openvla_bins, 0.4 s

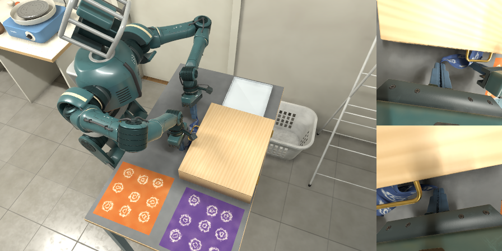R -30 99 1286, 13 63 77, -36 75 -55, 2. L 29 -45 1330, 12 85 52, -49 50 -71, 2. Base. Camera 1091, -5 -61 -79

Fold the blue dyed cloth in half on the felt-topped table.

126 125 119 128 126 125 6 127 127 129 134 138 138 4 128 128 128
